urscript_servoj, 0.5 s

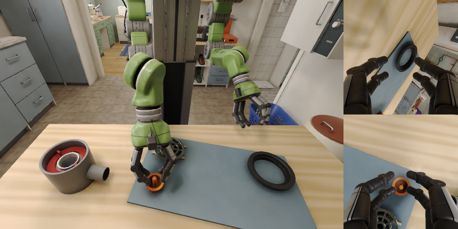R joints -2 -1 54 55 149 101 -121, 641 -175 95, 42 2 -91, 4 -100 0, 23, tips 18 -20 147, 18 19 147, -18 19 146, -18 -19 146. L joints -8 -48 53 102 144 73 15, 486 202 102, 71 14 -69, 60 38 70, 52, tips 18 34 146, 18 -34 146, -18 -34 146, -18 35 146. Torso joints 774. Base. Camera 866 -178 468, -78 14 -61, 16 99 3
servoj([-0.0403, -0.0138, 0.9485, 0.9606, 2.5958, 1.7652, -2.1182]) # right
rq_move(208) # right
set_thumb([0.018, -0.020, 0.147]) # right
set_index([0.018, 0.019, 0.147]) # right
set_middle([-0.018, 0.019, 0.146]) # right
set_ring([-0.018, -0.019, 0.146]) # right
servoj([-0.1322, -0.8423, 0.9257, 1.7735, 2.5212, 1.2751, 0.2581]) # left
rq_move(150) # left
set_thumb([0.018, 0.034, 0.146]) # left
set_index([0.018, -0.034, 0.146]) # left
set_middle([-0.018, -0.034, 0.146]) # left
set_ring([-0.018, 0.035, 0.146]) # left
set_torso([0.774])
set_base([0.000, 0.000, 0.0000])

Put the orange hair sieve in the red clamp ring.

servoj([-0.0388, -0.0141, 0.9454, 0.9605, 2.5984, 1.7605, -2.1168]) # right
set_middle([-0.018, 0.020, 0.146]) # right
set_ring([-0.018, -0.020, 0.147]) # right
servoj([-0.1405, -0.8412, 0.9232, 1.7721, 2.5119, 1.2746, 0.2685]) # left
rq_move(149) # left
set_thumb([0.018, 0.035, 0.146]) # left
set_middle([-0.018, -0.033, 0.146]) # left
